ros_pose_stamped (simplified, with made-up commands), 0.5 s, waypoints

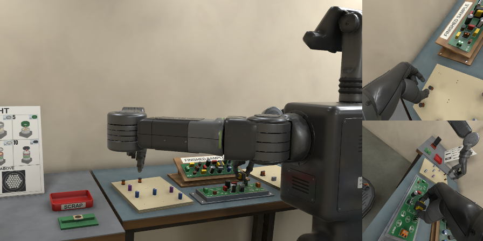R 453 12 876, 0 1 -100, 2 100 1, 10, tips 15 30 124, 15 65 125, 7 45 63, -10 42 56, -22 42 51. L 616 329 870, -1 -1 -100, -91 41 0, 11, tips 15 -29 124, 16 -66 126, 6 -43 74, -10 -41 66, -22 -39 59. Camera -658 727 1301, 90 -38 -19, -38 -92 6
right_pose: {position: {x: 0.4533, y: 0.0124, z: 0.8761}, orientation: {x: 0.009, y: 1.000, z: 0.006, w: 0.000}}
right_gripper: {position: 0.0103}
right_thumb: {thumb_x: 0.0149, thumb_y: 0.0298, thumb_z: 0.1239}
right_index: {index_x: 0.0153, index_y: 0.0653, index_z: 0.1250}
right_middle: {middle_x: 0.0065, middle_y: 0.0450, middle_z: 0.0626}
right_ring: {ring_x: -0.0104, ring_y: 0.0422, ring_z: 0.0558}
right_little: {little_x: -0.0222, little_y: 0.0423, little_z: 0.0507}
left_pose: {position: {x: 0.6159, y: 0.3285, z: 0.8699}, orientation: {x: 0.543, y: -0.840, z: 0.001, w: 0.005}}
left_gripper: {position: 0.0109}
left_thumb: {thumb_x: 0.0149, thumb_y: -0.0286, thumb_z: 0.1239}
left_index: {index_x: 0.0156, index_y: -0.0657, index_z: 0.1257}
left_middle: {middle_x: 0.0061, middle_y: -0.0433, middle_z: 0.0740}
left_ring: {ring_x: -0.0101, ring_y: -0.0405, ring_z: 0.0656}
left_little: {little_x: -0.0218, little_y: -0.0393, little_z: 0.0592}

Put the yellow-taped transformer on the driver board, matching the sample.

right_pose: {position: {x: 0.4521, y: 0.0126, z: 0.8733}, orientation: {x: 0.003, y: 1.000, z: 0.006, w: -0.001}}
right_gripper: {position: 0.0000}
right_thumb: {thumb_x: 0.0161, thumb_y: 0.0453, thumb_z: 0.1195}
right_index: {index_x: 0.0175, index_y: 0.0502, index_z: 0.1204}
right_middle: {middle_x: 0.0065, middle_y: 0.0452, middle_z: 0.0633}
right_ring: {ring_x: -0.0107, ring_y: 0.0424, ring_z: 0.0557}
right_little: {little_x: -0.0218, little_y: 0.0423, little_z: 0.0505}
left_pose: {position: {x: 0.6171, y: 0.3283, z: 0.8688}, orientation: {x: 0.547, y: -0.837, z: -0.001, w: 0.003}}
left_gripper: {position: 0.0108}
left_thumb: {thumb_x: 0.0148, thumb_y: -0.0288, thumb_z: 0.1239}
left_index: {index_x: 0.0154, index_y: -0.0659, index_z: 0.1257}
left_middle: {middle_x: 0.0058, middle_y: -0.0439, middle_z: 0.0739}
left_ring: {ring_x: -0.0101, ring_y: -0.0404, ring_z: 0.0651}
left_little: {little_x: -0.0215, little_y: -0.0393, little_z: 0.0592}
